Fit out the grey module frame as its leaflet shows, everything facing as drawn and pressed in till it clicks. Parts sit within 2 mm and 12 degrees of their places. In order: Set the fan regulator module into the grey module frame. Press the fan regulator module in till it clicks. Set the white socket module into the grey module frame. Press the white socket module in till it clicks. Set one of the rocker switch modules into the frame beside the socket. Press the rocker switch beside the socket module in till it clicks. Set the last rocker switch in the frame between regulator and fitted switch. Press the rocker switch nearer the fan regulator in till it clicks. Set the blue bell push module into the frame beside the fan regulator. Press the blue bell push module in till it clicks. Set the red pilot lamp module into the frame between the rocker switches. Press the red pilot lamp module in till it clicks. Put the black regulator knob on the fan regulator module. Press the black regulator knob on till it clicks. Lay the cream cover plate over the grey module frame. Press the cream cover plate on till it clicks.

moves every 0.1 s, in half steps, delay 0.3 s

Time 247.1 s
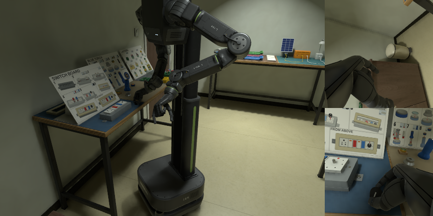C524 R455638591465585460426501567013t513520605i513556606m505537562r492534555l483533550e503558652 L501607461515586451595500530043t512499604i513423605m506463562r492466555l482467550e581531483

Rm500500497l500500498
Ri502482493r499500498
Rt502519494m500500497r499500498l501500498
Rr500500498
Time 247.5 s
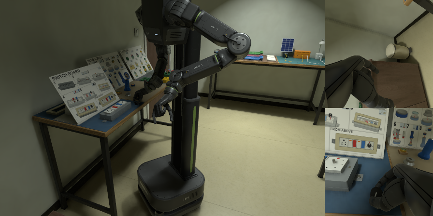C524 R455638591465585460426501567011t512522604i513554605m505537559r492534552l482533548e503558652 L501607461515586451595500530043t512499604i513423605m506463562r492466555l482467550e581531483

R498496500
R498488500m500500498r500500498l500500498
R498470502
R500448502500498500500e504482524
R498428500500494500500m500501498r500501498l500501499e500474536
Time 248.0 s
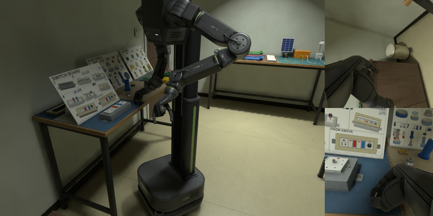C524 R455638591465585460426501567011t513522604i513554605m505537556r492534550l483533546e503558652 L501607461515586451595500530043t512499604i513423605m506463562r492466555l482467550e581531483

R496416498500486500500e494468546
R492422496500474500500e480466552
R488442494500460500500e462468558
R486464492500448500500e440472560
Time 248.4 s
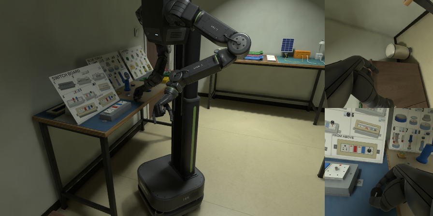C524 R455629591466585460424501565011t513522604i513554605m505537554r492534548l482534544e503554657 L501607461515586451595500530043t512499604i513423605m506463562r492466555l482467550e581531483

R482484492500440502500e422474560
R482494490498434500500
R482500490498432500500r499501499l500501499
R482500488500432500500
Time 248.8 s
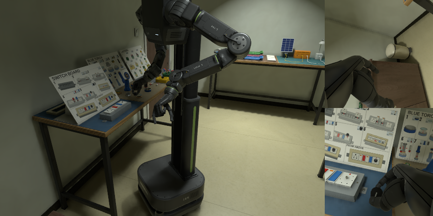C524 R454620590476585454412501547011t513522604i513554605m505538553r492535547l482534543e495549667 L501608461515586451595500530043t512499604i513423605m506463562r492466555l482467550e581531483

R480500488500432500500
R480500488500430500500
R480500488500430498500
R482500488500430498500e394470513
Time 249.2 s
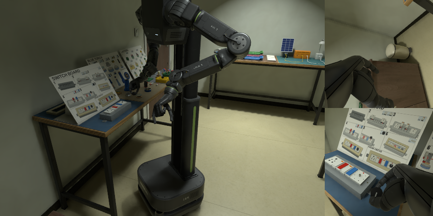C524 R452619588495585448400500510011t513522604i513554605m505538553r491535547l482535543e480545674 L501607461515586451595500530043t512499604i513423605m506463562r492466555l482467550e581531483

R482500486498430498500e394472505
R482500486498430500500
R482500486500430500500
R482500486500432500500
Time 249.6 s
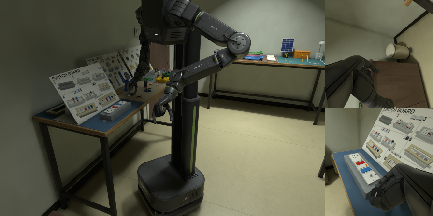C524 R450620586513585450403501475011t513522604i513554605m505538553r491535547l482535543e467542676 L501607461515586451595500530043t512499604i513423605m506463562r492466555l482467550e581531483

R482498484500432498500
R482498484500432498500
R480498484500430498500
R480500484500430498500
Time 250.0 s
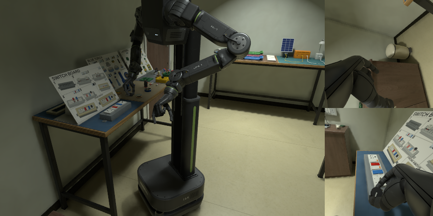C524 R448620584532585459420500439011t513522604i513554605m505538553r491535547l482535543e451538675 L501607461515586451595500530043t512499604i513423605m506463562r492466555l482467550e581531483

R480500486500430500500
R480500486500432500500
R480500488502430500500
R482500486502430500500e409462388
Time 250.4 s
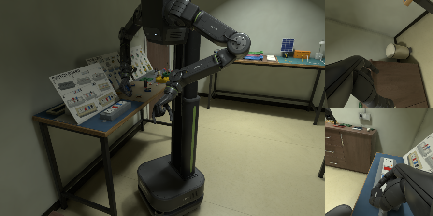C524 R446620580548585476454500411011t513522604i513554605m505538553r491535547l482535543e425531663 L501607461515586451595500530043t512499604i513423605m506463562r492466555l482467550e581531483

R482500486502430500500
R484502484502430502500
R486502484502428502500
R486500484502428502500e461488394
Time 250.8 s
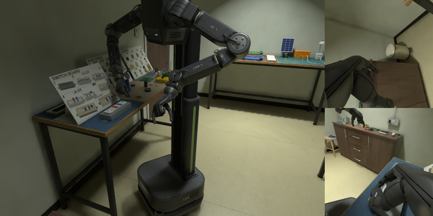C524 R443620579553585495491499400011t513522604i513554605m505538553r491535547l482535543e410525646 L501607461515586451595500530043t512499604i513423605m506463562r492466555l482467550e581531483

R488500482502428500500e476498408
R490500482502430500500e488510420
R490500482502430500500e496518428
R492500484502432502500t503519494i503482494r500501500e500522432
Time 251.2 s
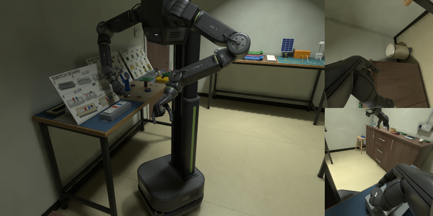C524 R441620577551585513526499403011t513522604i513554605m505538553r491535547l482535543e404523633 L501608461515586451595500530043t512499604i513423605m506463562r492466555l482467550e581531483

R492500484502432502500e504524434
R492500484500434502500e508526434
R492504486500436500500
R494506488500444500500
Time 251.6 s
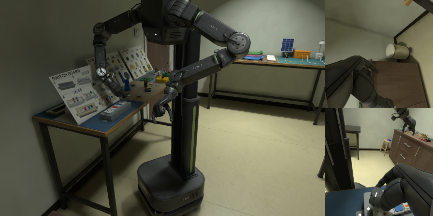C524 R438620574540585535566500424011t513522604i513554605m505538553r491536547l482535543e403526618 L501608461515586451595500530043t512499604i513423605m506463562r492466555l482467550e582531483

R496510490500456500500
R498510494500470502500
R500510498
R500508502500492502500
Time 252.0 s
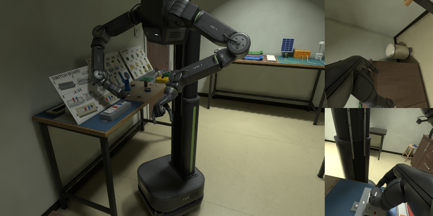C524 R436621572526585547588500452011t514522604i513554605m505538553r491536547l482535543e405530607 L501608461515586451595500530043t512499604i513423605m506463562r492466555l482467550e581531483

hold
hold
hold
hold
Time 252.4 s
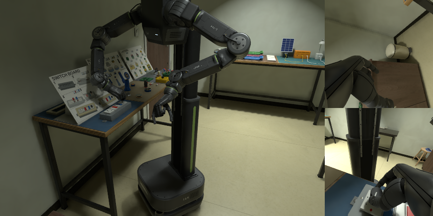C524 R436622572520585549592501461011t514522604i513554605m505538553r491536547l482535543e405531604 L501608461515586451595500530043t512499604i513423605m506463562r492466555l482467550e581531483

hold
R502498502
Rt500519494
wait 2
R500502504500502498500
hold
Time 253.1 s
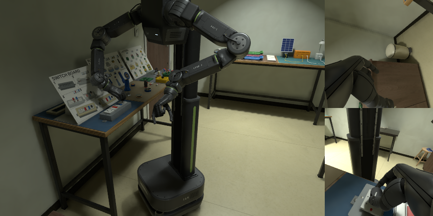C524 R436623572520585549592501461011t514522604i513554605m505538553r491536547l482535543e405531604 L501608461515586451595500530043t512499604i513423605m506463562r492466555l482467550e581531483

R498506506498504500500
R496508506
R496512504
R498512502
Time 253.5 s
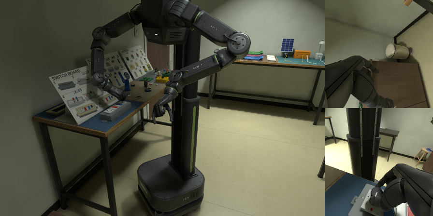C524 R436623572521584549592500461011t512523604i513554605m505538553r491536547l482535543e406531605 L501608461515586451595500530043t512499604i513423605m506463562r492466555l482467550e581531483

hold
R500506502
hold
hold
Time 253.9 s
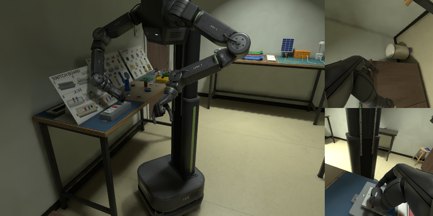C524 R435625572521585548591500460011t512523604i513554605m505538553r491536547l482535543e406532605 L501608461515586451595500530043t512499604i513423605m506463562r492466555l482467550e581531483

hold
hold
R502502502t501509498i502490497
R502506502t499500500i500499500
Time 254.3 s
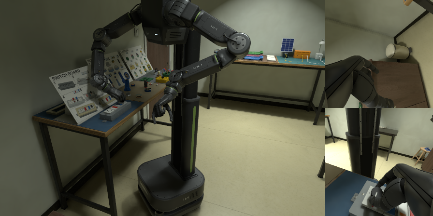C524 R435626572521585548591500460011t512523604i513554605m505538553r491536547l482535543e406533605 L501608461515586451595500530043t512499604i513423605m506463562r492466555l482467550e581531483

Rt500499500i500501500
R500504502t500499500i500502500
Rt501499500i500502500
Rt500498500i500502500
Rt500493500i500507500m500499503r500499503l500499503
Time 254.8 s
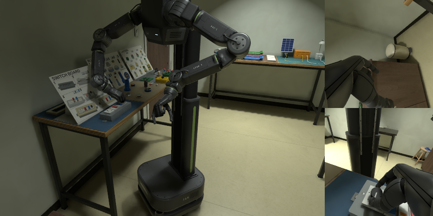C524 R435626572521585548591500460015t512520604i513556606m505538553r491536547l482535543e407533604 L501608461515586451595500530043t512499604i513423605m506463562r492466555l482467550e581531483

R502496502t500495500m500499506
R502490502m500499506r500498506l501498505
R500482502m500500505r500500503l500500503
R490476506m500500504r500500503l500500502
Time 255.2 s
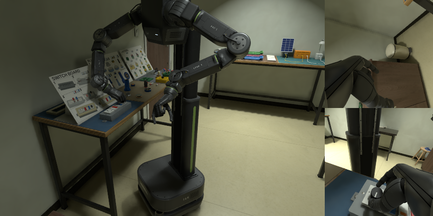C524 R435626572521585548591500460022t512515604i513563606m505537556r491535549l482534545e407533604 L501608461515586451595500530043t512499604i513423605m506463562r492466555l482467550e581531483

R480474508l500500501
R472480512r500500502l500500501
R468490512
R476502512l501500501
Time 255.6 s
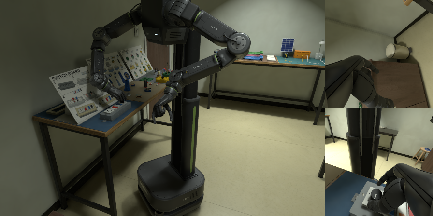C524 R434623573521585548591500460023t512515604i513564606m505536562r491535553l482533548e405531606 L501608461515586451595500530043t512499604i513423605m506463562r492466555l482467550e581531483

R486512508r500499501
R496518504
R500522502l500500501
R502522502500500500500
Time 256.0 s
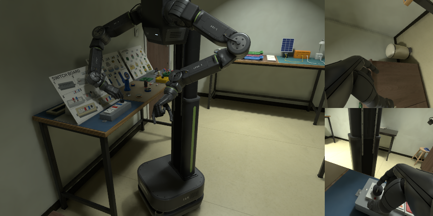C524 R430622574521585548591500459023t512514604i513564606m505536562r491535554l482533549e405530607 L501608461515586451595500530043t512499604i513423605m506463562r492466555l482467550e581531483

R502522502
R500520504i498501500
hold
Ri496504501
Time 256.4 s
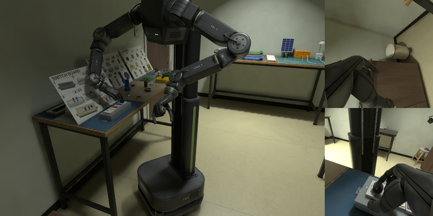C524 R430624574522585548591499459023t512514604i514562605m505536562r491534555l482533550e406532606 L501608461515586451595500530043t512499604i513423605m506463562r492466555l482467550e581531483

hold
Ri495504501
Ri495505501
R498510508t500494500i495512501
R498500506t500489500i493520500
R500490506t500488500i493524498
R502482504i493525497
